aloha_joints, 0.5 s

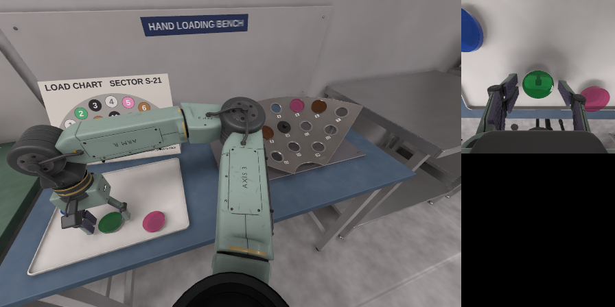R joints 9 105 -80 120 -72 91 -86, 470 327 886, 0 0 -100, 31 -95 0, 74. Torso joints 599. Base. Head 0 42. Camera 239 0 1335, 74 0 -67, 0 -100 0
[0.160, 1.831, -1.402, 2.088, -1.260, 1.580, -1.501, 0.62, 0.599, 0.000, 0.000, 0.000, 0.002, 0.738]

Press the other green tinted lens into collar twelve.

[0.161, 1.831, -1.403, 2.090, -1.261, 1.578, -1.501, 0.28, 0.599, 0.000, 0.000, 0.000, 0.003, 0.738]
